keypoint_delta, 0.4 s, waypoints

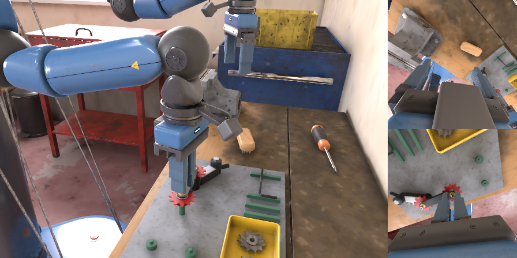R -14 323 442, -1 100 0, -47 0 -88, 14. L 113 200 783, 0 100 0, 25 0 -97, 94. Base. Camera 1202, 1 45 90, 100 -2 0

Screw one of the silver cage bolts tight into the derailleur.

R499512501495500486508500510 L500500500
